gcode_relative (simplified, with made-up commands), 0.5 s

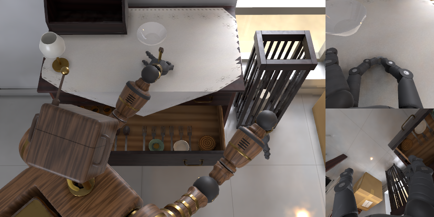R 699 -237 385, 0 0 -100, 0 100 0, 126, tips 0 -75 145, 23 74 147, 0 74 147, -23 74 147. L 726 323 409, 70 31 -64, 40 -92 -1, 5, tips 0 12 145, 23 -96 134, 0 -11 147, -23 -102 130. Camera 0 -399 1829, 34 34 -88, 71 -71 -1

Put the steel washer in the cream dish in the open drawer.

T1 G91 G1 X0.1 Y-2.6 Z-0.1 A0.0 B0.0 C-0.2 S126.1
T2 G91 G1 X2.1 Y-2.6 Z23.5 A0.0 B0.0 C-0.1 S0.0
T2 M100 (thumb) 0.0 6.2 3.3
T2 M100 (index) 0.0 8.1 5.0
T2 M100 (middle) 0.0 -8.7 5.8
T2 M100 (ring) 0.0 7.2 5.2
